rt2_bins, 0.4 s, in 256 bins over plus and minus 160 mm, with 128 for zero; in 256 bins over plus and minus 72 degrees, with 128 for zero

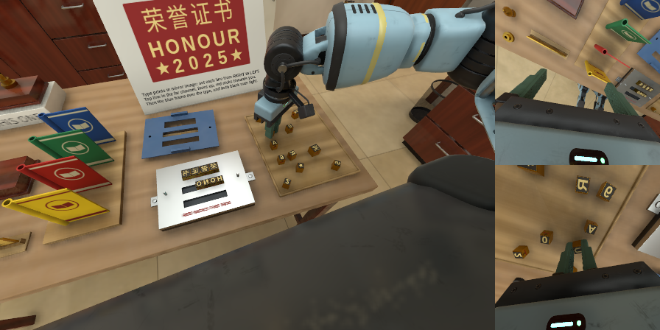R 513 -211 29, 0 0 -100, -50 87 0, 15. L 450 350 233, 0 0 -100, 20 -98 0, 110. Base. Head -20 58. Camera 200 -24 428, 49 -18 -85, -35 -94 0

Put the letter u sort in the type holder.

0 128 129 149 128 128 126 231 128 128 128 128 128 128 0 128 128 128 128 128
